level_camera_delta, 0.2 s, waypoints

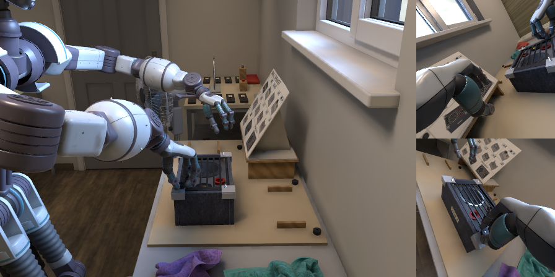R -100 581 1107, 1 100 2, 82 -2 57, 12, tips 20 41 153, 35 74 156, 8 73 154. L 43 555 1540, 31 88 -35, -57 47 67, 58, tips 22 -18 153, 34 -97 155, 9 -97 155. Base. Camera 1588, -1 37 93, 100 3 0

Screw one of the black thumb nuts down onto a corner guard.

R499498502499546499488t507516495i497487495m500494497 L500500500500500500499t500500500i500500500 B500500500
